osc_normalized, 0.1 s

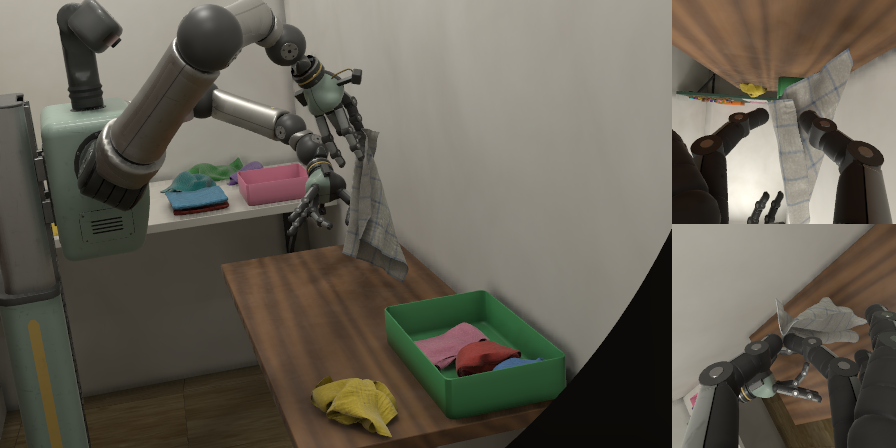R 552 -144 359, 59 18 -79, -49 -70 -52, 0, tips 0 -11 144, 23 78 145, 0 7 146, -23 77 145. L 535 -10 141, -5 -85 -53, 100 -6 0, 28, tips 0 23 145, 23 -103 129, 0 -22 147, -23 -101 131. Base. Camera -3 -1859 686, 27 92 -27, 95 -30 -9

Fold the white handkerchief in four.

[0.002, -0.002, 0.004, 0.004, 0.005, 0.007, 1.00, 0.000, 0.000, 0.000, 0.000, 0.000, 0.000, 0.000, 0.000, 0.000, 0.000, 0.000, 0.000, -0.005, -0.005, 0.002, 0.000, 0.000, 0.000, 0.57, 0.000, 0.000, 0.000, 0.000, 0.000, 0.000, 0.000, 0.000, 0.000, 0.000, 0.000, 0.000, 0.000, 0.000, 0.000]
